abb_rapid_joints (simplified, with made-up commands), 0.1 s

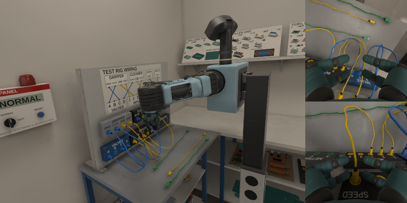R joints 77 -6 -77 49 71 -91 -38, 543 52 216, 1 1 -100, -3 100 1, 26, tips 19 -21 109, 19 21 109, -19 21 109, -19 -21 110. L joints 83 70 -87 127 86 -89 -15, 387 251 246, 1 0 -100, -32 95 0, 24, tips 19 20 109, 19 -20 109, -19 -20 109, -19 20 110. Torso joints 860. Base. Camera -185 959 602, 60 -76 -23, -79 -60 -8
T_ROB_R: MoveAbsJ [77.4,-6.1,-77.1,49.0,71.0,-91.4,-38.4], v10, fine, tool0;
T_ROB_R: g_MoveTo 26.0;
T_ROB_R: Set_thumb [18.6,-20.9,109.4];
T_ROB_R: Set_index [18.6,21.3,109.2];
T_ROB_R: Set_middle [-18.6,20.7,109.0];
T_ROB_R: Set_ring [-18.6,-21.1,109.5];
T_ROB_L: MoveAbsJ [83.4,70.4,-86.9,126.6,85.6,-88.6,-15.3], v10, fine, tool0;
T_ROB_L: g_MoveTo 23.7;
T_ROB_L: Set_thumb [18.6,19.8,109.4];
T_ROB_L: Set_index [18.6,-20.1,109.4];
T_ROB_L: Set_middle [-18.6,-19.8,109.3];
T_ROB_L: Set_ring [-18.6,19.7,109.6];
Set_torso [860.2];
Set_base [0.0,0.0,0.0];

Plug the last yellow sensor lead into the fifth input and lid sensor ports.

T_ROB_R: MoveAbsJ [78.2,-1.4,-76.1,61.3,72.6,-95.7,-31.4], v500, fine, tool0;
T_ROB_R: g_MoveTo 24.0;
T_ROB_R: Set_thumb [18.6,-19.7,109.4];
T_ROB_R: Set_index [18.6,20.8,109.4];
T_ROB_R: Set_middle [-18.6,20.3,109.1];
T_ROB_R: Set_ring [-18.6,-20.7,109.2];
T_ROB_L: MoveAbsJ [80.4,76.8,-88.3,133.2,83.2,-86.1,-2.8], v300, fine, tool0;
T_ROB_L: Set_index [18.6,-20.2,109.3];
T_ROB_L: Set_middle [-18.6,-19.9,109.2];
T_ROB_L: Set_ring [-18.6,19.8,109.5];
Set_base [-0.1,0.0,0.0];
